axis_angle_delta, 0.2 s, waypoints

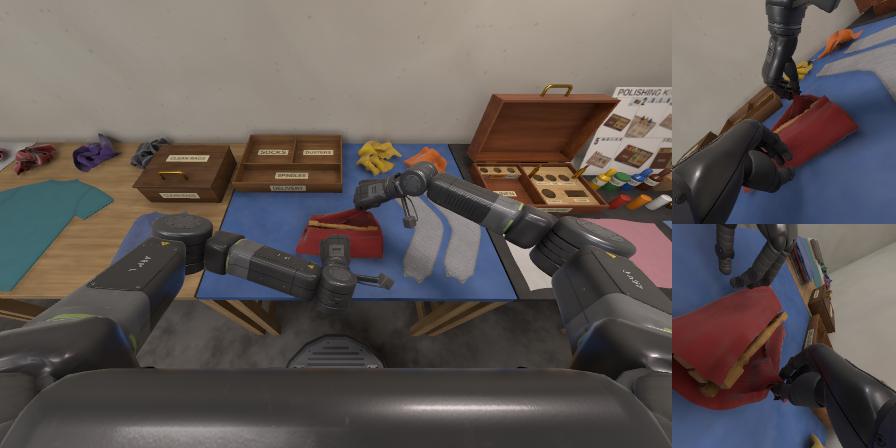R 529 -94 66, 41 -1 -91, 1 100 0, 0, tips 17 44 125, 21 57 125, 3 50 127, -12 47 122, -27 48 110. L 359 -15 51, 26 0 -97, -97 1 -26, 7, tips 15 -36 125, 21 -58 126, 4 -58 125, -13 -59 122, -28 -61 109. Base. Head 0 54. Camera 67 -1 623, 58 0 -82, 0 -100 0

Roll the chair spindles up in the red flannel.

right position: 0.4 -0.1 -0.2; rotation: 0.01 1.00 0.04 1.8; thumb: 0.0 2.3 -1.0; index: -0.1 -1.0 -0.4; middle: 0.1 -0.9 -0.5; ring: 0.0 0.0 0.0; little: 0.0 0.0 0.0
left position: -0.1 -0.7 -1.0; rotation: -0.10 -0.97 0.21 0.6; thumb: 0.0 0.0 0.0; middle: 0.0 0.1 0.0; ring: 0.0 0.0 0.0; little: 0.0 0.0 0.0
base: 0.0 0.0 0.0
